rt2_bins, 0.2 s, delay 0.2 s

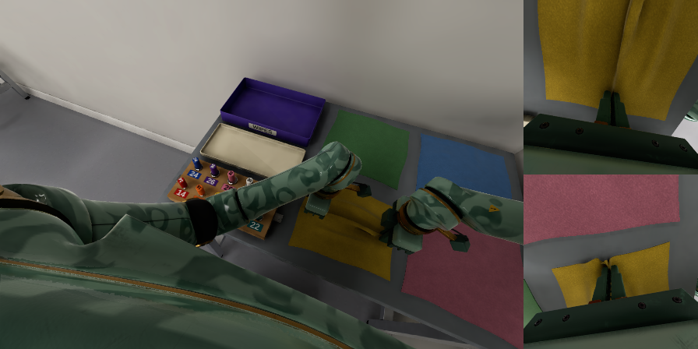R 389 -201 13, 0 -1 -100, -100 1 0, 4. L 392 -11 13, 0 0 -100, -100 0 0, 4. Base. Camera 121 27 578, 48 20 -86, 39 -92 0

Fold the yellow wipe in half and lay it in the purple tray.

0 128 128 129 128 128 128 255 128 128 129 128 128 128 255 128 128 128
